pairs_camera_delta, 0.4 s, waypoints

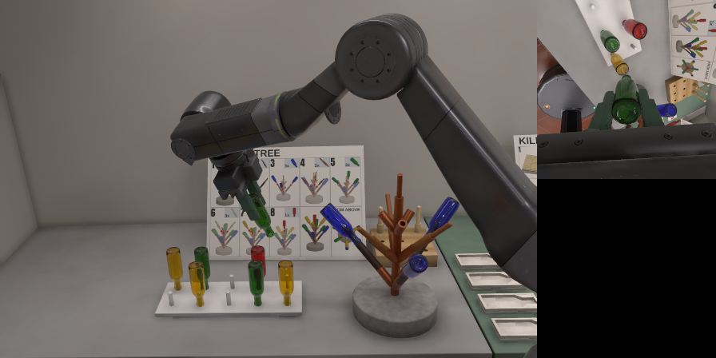R -25 58 1060, 38 76 53, 26 -63 73, 32. Base. Camera 712, -5 -93 -37

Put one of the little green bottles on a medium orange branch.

position x=+118 y=-17 z=-104 rotation rx=+9.1 ry=+5.2 rz=-18.2 grip=-32 | base forward=+0 left=+0 turn_left=+0.0
